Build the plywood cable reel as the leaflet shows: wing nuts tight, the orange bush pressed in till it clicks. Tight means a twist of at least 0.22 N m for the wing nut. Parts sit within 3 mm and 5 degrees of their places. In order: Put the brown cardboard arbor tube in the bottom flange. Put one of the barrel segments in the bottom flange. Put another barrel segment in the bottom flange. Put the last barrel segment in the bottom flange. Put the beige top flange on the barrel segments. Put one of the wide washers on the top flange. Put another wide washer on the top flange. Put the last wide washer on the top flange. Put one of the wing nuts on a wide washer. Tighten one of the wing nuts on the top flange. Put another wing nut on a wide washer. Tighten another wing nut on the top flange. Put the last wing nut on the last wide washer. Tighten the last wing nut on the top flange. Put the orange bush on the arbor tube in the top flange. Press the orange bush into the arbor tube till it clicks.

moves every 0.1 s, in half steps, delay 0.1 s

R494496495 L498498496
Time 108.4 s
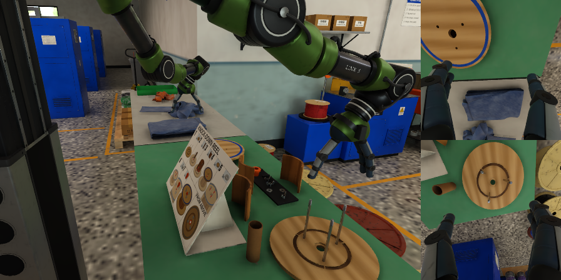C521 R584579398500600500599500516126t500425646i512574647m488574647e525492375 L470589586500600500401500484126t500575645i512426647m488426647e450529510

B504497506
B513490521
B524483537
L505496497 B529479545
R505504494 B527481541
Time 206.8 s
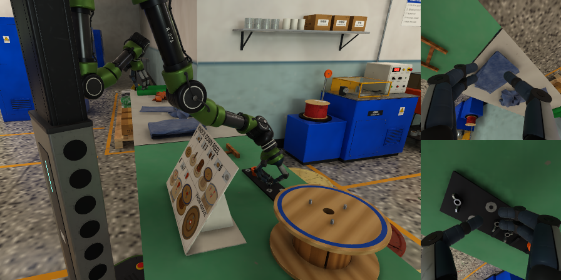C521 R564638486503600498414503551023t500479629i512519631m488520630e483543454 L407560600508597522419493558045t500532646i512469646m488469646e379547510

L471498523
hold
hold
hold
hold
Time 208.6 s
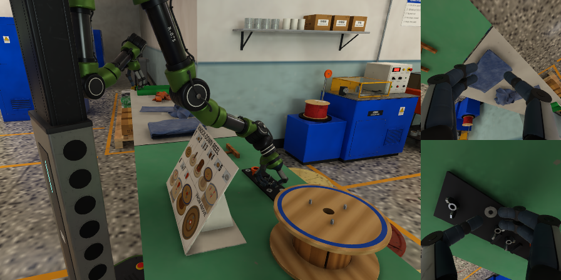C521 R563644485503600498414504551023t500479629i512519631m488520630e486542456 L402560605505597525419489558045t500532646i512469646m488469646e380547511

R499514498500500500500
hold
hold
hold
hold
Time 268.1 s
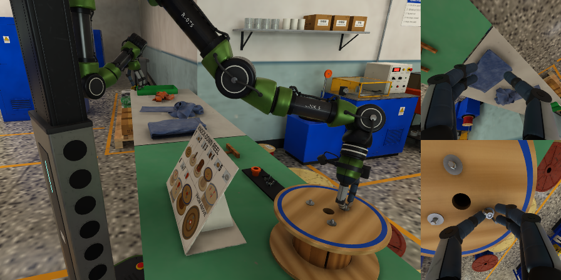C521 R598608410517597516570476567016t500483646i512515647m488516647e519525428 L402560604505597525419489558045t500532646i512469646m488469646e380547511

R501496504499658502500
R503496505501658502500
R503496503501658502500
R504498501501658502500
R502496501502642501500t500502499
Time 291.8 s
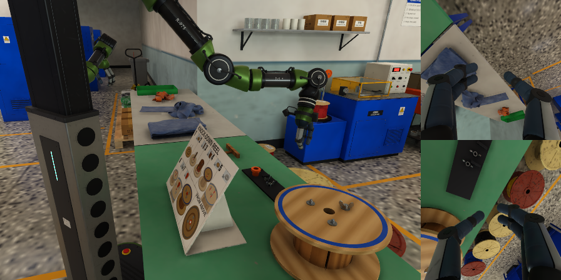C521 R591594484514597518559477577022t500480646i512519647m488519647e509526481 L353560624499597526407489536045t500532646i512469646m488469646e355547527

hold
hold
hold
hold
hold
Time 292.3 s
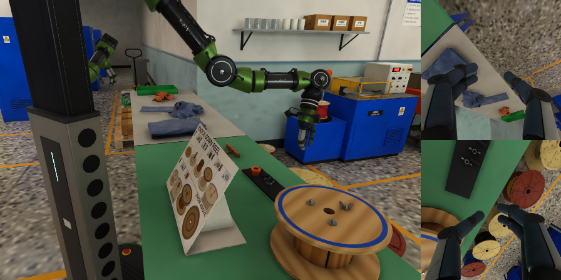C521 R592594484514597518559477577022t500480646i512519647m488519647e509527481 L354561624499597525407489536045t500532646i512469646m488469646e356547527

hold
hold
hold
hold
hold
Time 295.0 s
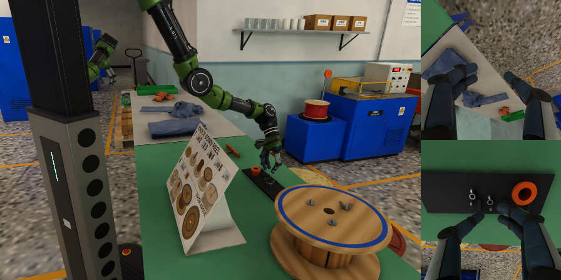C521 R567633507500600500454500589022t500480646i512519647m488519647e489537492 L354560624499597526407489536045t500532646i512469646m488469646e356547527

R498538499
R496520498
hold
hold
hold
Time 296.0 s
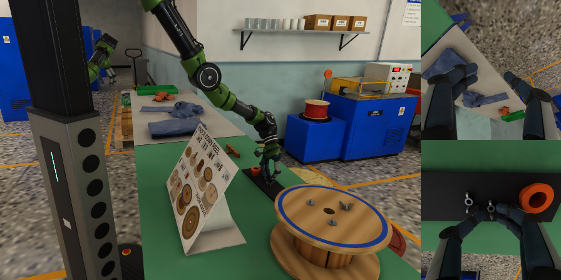C521 R568641506500600500454500589016t500483646i512516647m488515647e495533495 L354560624499597526407489536045t500532646i512469646m488469646e356547527

Rt500506500i500495500m500494500
Rt500506500i500495500m500494500
Rt500506500i500495500m500494500
Rt500505500i500495500m500495500
Rt500500499i500497500m500499499
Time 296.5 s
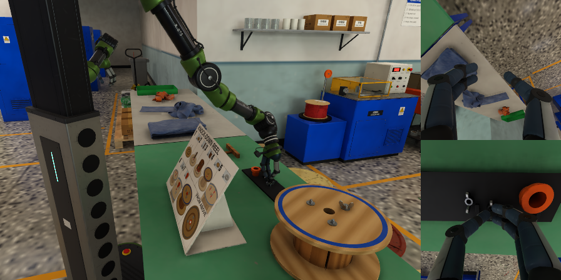C521 R568641506500600500454500589001t500491646i512510647m488508647e495533495 L354560624499597526407489536045t500532646i512469646m488469646e356547527

Rt500504498i500497499m500496498
R498494499t500508496i500495497m500493496
R500482500m500494497
R499462493m500493497
R500438484i500498499
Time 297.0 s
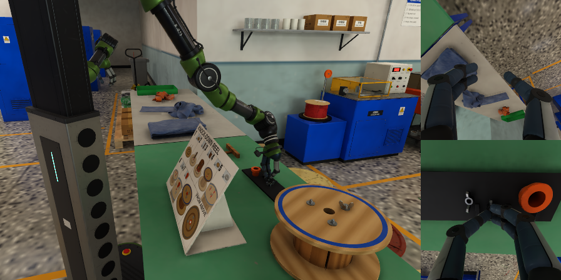C521 R568640506500600500455500589000t500492645i512507646m488508647e495534495 L354560624499597526407489536045t500532646i512469646m488469646e356547527

R503418454501494498500m500492497
R507406413501488498500
R513404373500484500500
R518410348500482500500
R520416335500480500500
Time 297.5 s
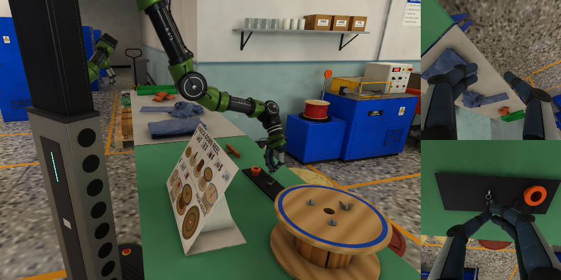C521 R569625495500600500450500587000t500493645i512506645m488508647e482541486 L354560624499597526407489536045t500532646i512469646m488469646e356547527

R520424331500480500500
R520426331498478499500
R521428329498478499500
R519428330498478499500
R519430330498480499500
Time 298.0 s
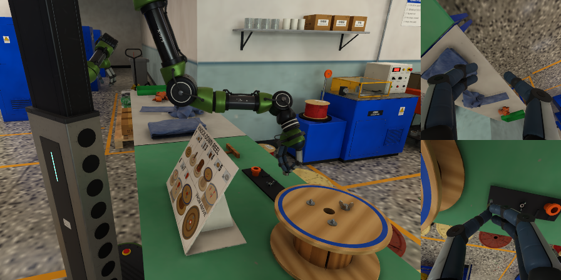C521 R574609462500600501438499579000t500493645i512506645m488508647e477543476 L354560624499597526407489536045t500532646i512469646m488469646e356547527

R518436334498480499500
R520444340498480499500
R517464358498482499500
R515492382498484499500
R507512417
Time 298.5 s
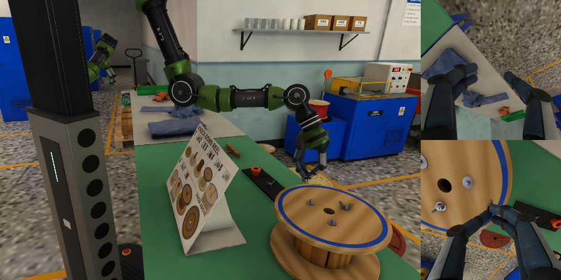C521 R578598430500600501428499569000t500493645i512506645m488508647e483541466 L354560623499597526407489536045t500532646i512469646m488469646e356547527

R503518454
R499512481
Ri500499500
hold
hold
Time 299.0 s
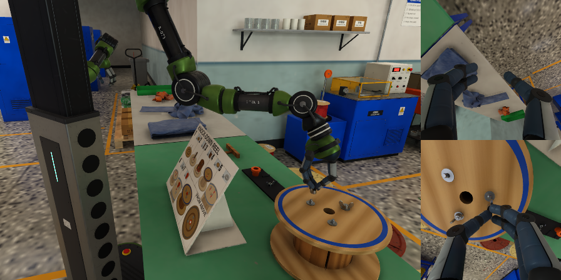C521 R580600419500600501425499566000t500493645i512506646m488508647e486539462 L354560623499597526407489536045t500532646i512469646m488469646e356547527

hold
hold
R491508488
R486518481498500499500
R486524481
R490522490
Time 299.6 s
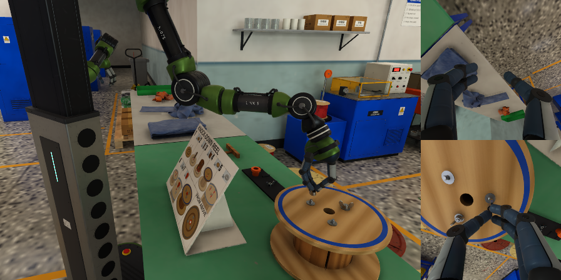C521 R579602418500600500425500566000t500493645i512507646m488507647e486539462 L355560623498597526407489536045t500532646i512469646m488469646e356547527

R493520496
R496518498
hold
hold
Ri500500501
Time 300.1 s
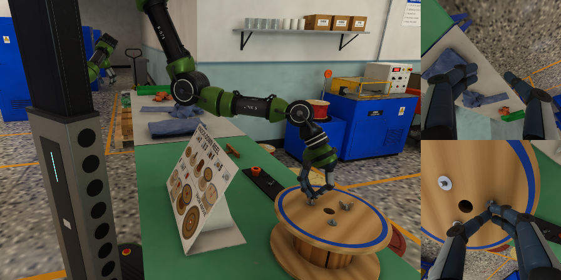C521 R578606417500600500425500566000t500493645i512507646m488507647e486539461 L354560624499597526407489536045t500532646i512469646m488469646e356547527

Ri500499500m500491496
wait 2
Rt500503499m500496498
Rt500501500i500500501m500500501
Rt500498500i500502500m500502500
Rt500497500i500503500m500503500
R496502500t500496499i500505500m500504499
Rt500492500i500509501m500507500
Ri500510501m500506500
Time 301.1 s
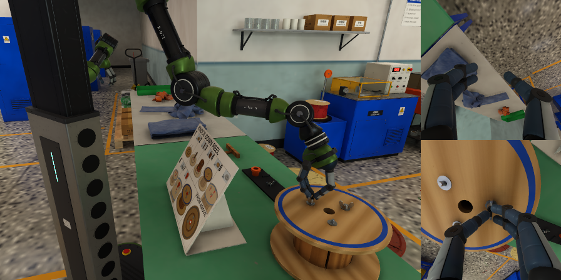C521 R578606417500600500425500566004t500489645i512509645m488511647e486539461 L354560624499597526407489536045t500532646i512469646m488469646e356547527

Ri500511501
Ri500503500
Ri500499500
R495500493511508509500
R489504483528522527500
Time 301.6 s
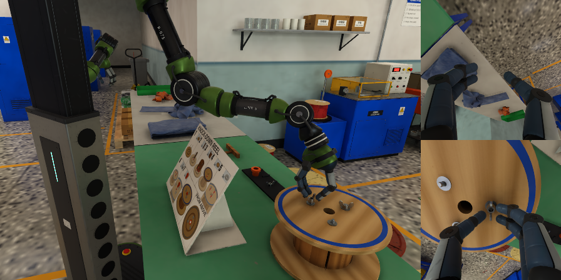C521 R578607417500600500425500566016t500483646i512517646m488516647e486539461 L354560623499597526407489536045t500532646i512469646m488469646e356547527

R484504480537554532500
R484502487531594522500
R486498497518628510500
R489496503505648503500
R491496504501656503500
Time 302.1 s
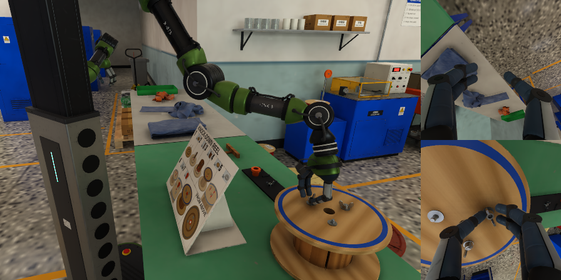C521 R576608415494597523470476593016t500483646i512516646m488516647e496532455 L355560623498597526407489536045t500532646i512469646m488469646e356547527

R494496506499658502500
R495498504499658502500
R497498505498658504500t500502499
R500498504500658504500
R500498504501658503500t500503499m500499499
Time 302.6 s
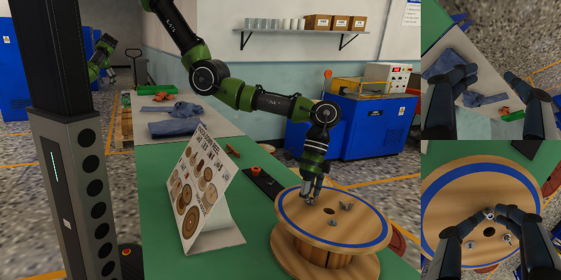C521 R576608416519597515576476560017t500482645i512516646m488516647e502528453 L354560623499597526407489536045t500532646i512469646m488469646e356547527

R503498504501658503500
R501498503501658503500t500503500
R504496502501658503500
R503496499501658503500
R504496497502658501500m500498499
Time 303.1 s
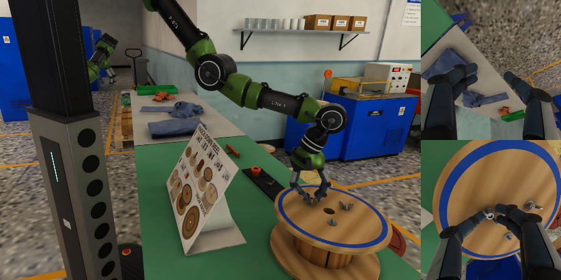C521 R577608417522597493592477469016t500483646i512516646m488516647e506525451 L354560624499597526407489536045t500532646i512469646m488469646e356547527

R505498496502658501500
R503498495502658501500
R503498495503658499500m500498500
R501498494501658498500t500503499
R499498493501660498500
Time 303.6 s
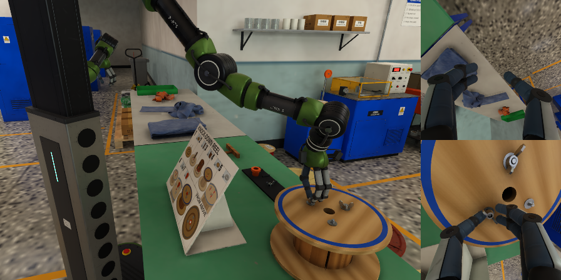C521 R578608416503597477514477404016t500483646i512516646m488516646e505524449 L354560624498597526407489536045t500532646i512469646m488469646e356547527

R498490495501606498500
R498478499502514496500
R496468503502426496500t500502499
R494464503499372497500m500498499
R493472505499350497500m500499500
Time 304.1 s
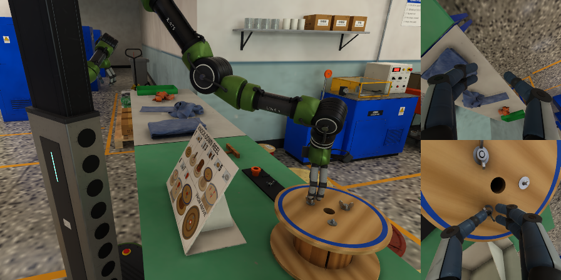C521 R578604415499597477496477403013t500485645i512516646m488515646e502527449 L354560623499597526407489536045t500532646i512469646m488469646e356547527

R493482505500344500500t500498500m500501500
R491492504502344501500
R489496503501344503500t500498501
R489496503501342503500
R487496502499342502500
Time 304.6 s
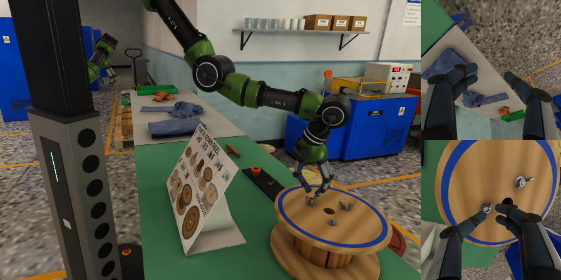C521 R577602416519597487578477442015t500484645i512516646m488515646e504526450 L355560623498597526407489536045t500532646i512469646m488469646e356547527

R488496500499342502500
R488498498499342502500
R489498496499342502500
R489498494499342502500
R492506493497342501500
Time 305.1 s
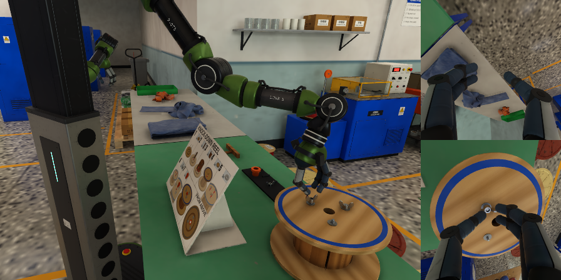C521 R576602416520597514581476553015t500483646i512516646m488515646e502528453 L354560624499597526407489536045t500532646i512469646m488469646e356547527

R495518493498342499500
R494528494497394501500
R494530499497488501500
R495524504498576499500
R498514508500628500500
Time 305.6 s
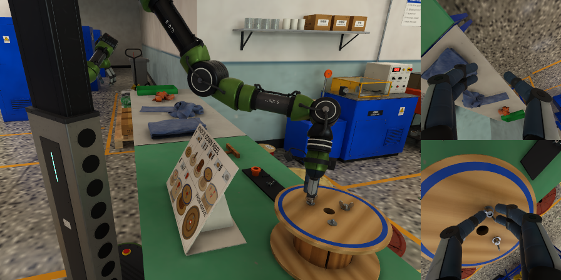C521 R575606416509597521540477589016t500483646i512516646m488516647e500530454 L354560623499597526407489536045t500532646i512469646m488469646e356547527

R499506506500650500500
R499502506501656503500
R500500504501658503500t500501499m500499500
R501498503501658503500
R502498501501658503500
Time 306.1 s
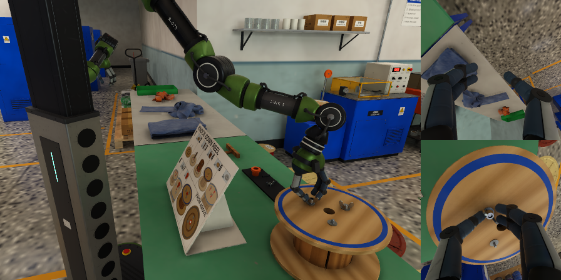C521 R576608417523597503597476511016t500483646i512516646m488516647e504526452 L354560623499597526407489536045t500532646i512469646m488469646e356547527

R503496499501658503500
R503498499502658501500t500502500m500498500
R504498497502658501500
R502498496502658501500
R501498494503658499500
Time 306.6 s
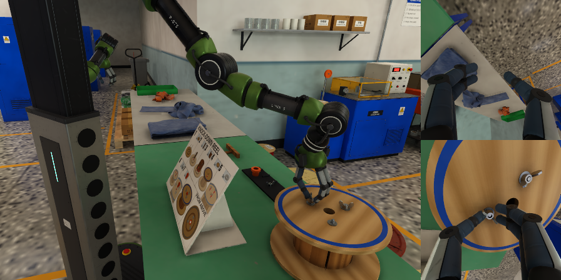C521 R578608416513597480553477419016t500482646i512516646m488516647e506524449 L354560624499597526407489536045t500532646i512469646m488469646e356547527

R499498493503658499500
R499498493503658499500t500503499m500498499
R498492495503606499500
R496478500501512498500
R494468503501424498500
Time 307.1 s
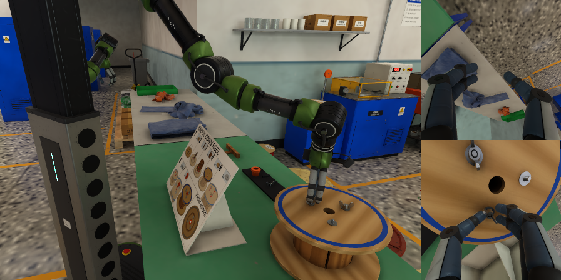C521 R578607415491597479465478409015t500483645i512516646m488515647e502527449 L355560623498597526407489536045t500532646i512469646m488469646e356547527

R493464505499372497500
R493472505501352498500t500501500m500501500
R492482507500346500500t500499500
R490490506500344500500
R489496503501342503500
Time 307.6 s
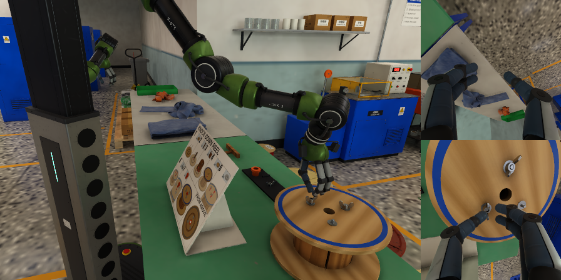C521 R578602416512597480546477415014t500485645i512516646m488515646e503526450 L354560624499597526407489536045t500532646i512469646m488469646e356547527

R489496503501342503500
R487498502501342503500
R488498500499342502500
R488498498499342502500
R489498494499342502500
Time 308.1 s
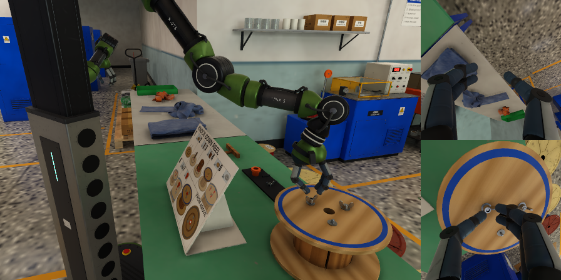C521 R577602416524597504596476514015t500484645i512516646m488515646e503527452 L354560623498597526407489536045t500532646i512469646m488469646e356547527

R489498494499342502500
R492504493497342501500
R493516492498342499500
R493522492497368501500
R495518493497416501500
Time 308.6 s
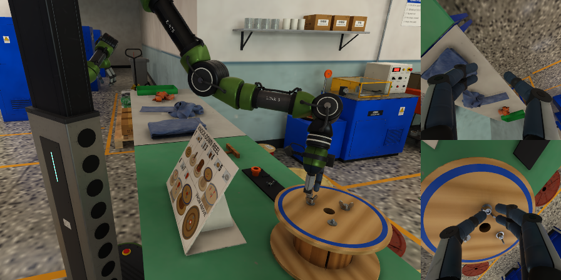C521 R576604416510597522542476588015t500484645i512516646m488515646e500530454 L354560623499597526407489536045t500532646i512469646m488469646e356547527

hold
R496502500498486499500
hold
R497498501
R497500501501508498500
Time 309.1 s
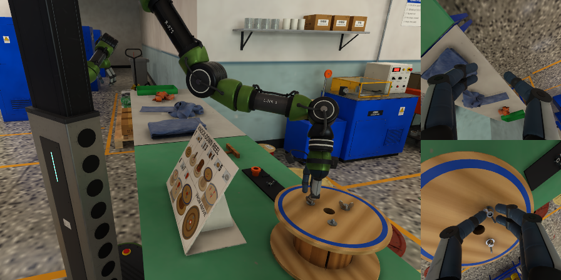C521 R575605415503597522517477596015t500484645i512516646m488515646e499531454 L354560623498597526407489536045t500532646i512469646m488469646e356547527

R498506504501548498500
R499510506501596498500
R500510509501632498500
R500506509500650500500
R501502507499656502500
